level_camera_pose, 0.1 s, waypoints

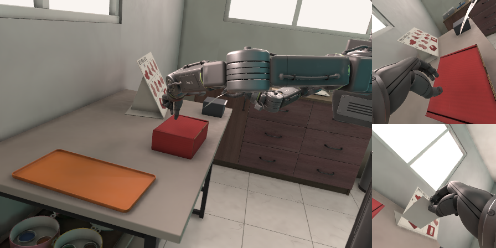R 202 273 1199, -80 50 33, -46 -86 19, 0, tips 13 36 103, 19 45 105, 5 45 104, -9 36 47, -18 35 42. L -2 328 1004, 4 98 21, 25 19 -95, 24, tips 13 -22 104, 20 -58 106, 5 -58 105, -8 -34 56, -18 -33 50. Base. Camera 1261, 4 34 94, 99 -12 0
R550568550420550533454414519000t500500500i500500500m500500500r500500500l500500500 L500582501504598521525519405024t500500500i500500500m500500500r500500500l500500500 B500500500

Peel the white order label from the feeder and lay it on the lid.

R539568537420550534454413520000t501510496i499493497m499493496 L497582499503598521520520404023m500501499r500501500
